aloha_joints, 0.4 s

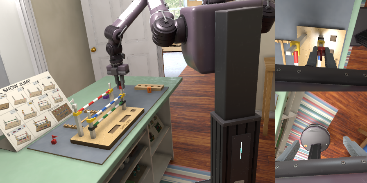R joints 122 36 -106 113 -84 25 165, 420 -136 1099, 0 0 -100, 0 -100 0, 110. L joints 128 -5 116 132 52 14 -67, 269 430 992, 4 -2 -100, -55 -84 0, 17. Torso joints 765. Base. Camera -910 471 1379, 93 -10 -34, -15 -98 -11
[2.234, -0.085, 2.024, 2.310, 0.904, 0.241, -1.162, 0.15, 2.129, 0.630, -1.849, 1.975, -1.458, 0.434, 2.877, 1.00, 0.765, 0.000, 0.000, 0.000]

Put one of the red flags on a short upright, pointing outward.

[2.209, -0.067, 2.043, 2.300, 0.897, 0.211, -1.160, 0.09, 2.129, 0.630, -1.849, 1.975, -1.458, 0.434, 2.877, 1.00, 0.765, 0.000, 0.000, 0.000]
